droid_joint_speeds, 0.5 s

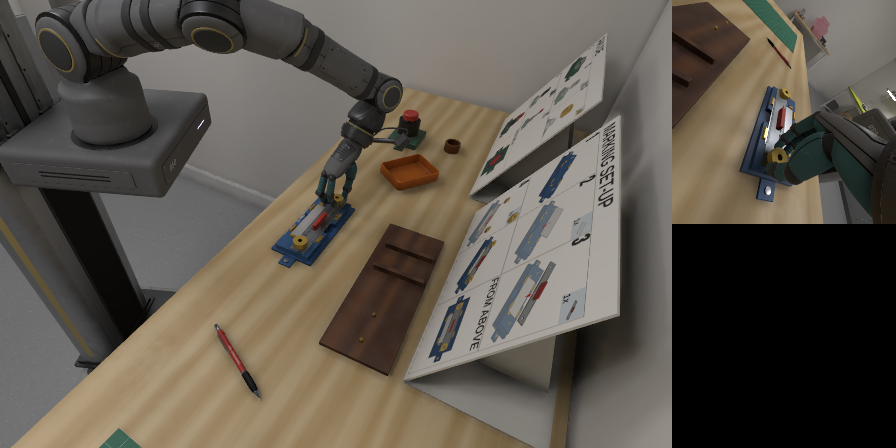R joints 18 68 43 73 123 -93 -11, 485 -16 35, 0 0 -100, -70 -71 -1, 19, tips 13 22 105, 18 53 105, 4 54 105. Torso joints 581. Camera 512 -654 539, -3 74 -67, 100 8 4

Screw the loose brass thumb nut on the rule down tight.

[0.23, 0.13, 0.05, -0.27, 0.65, 0.05, 1.03, 0.94, -0.003, -0.024, 0.007, 0.001, 0.013, 0.005, -0.001, 0.008, 0.003, 0.000]
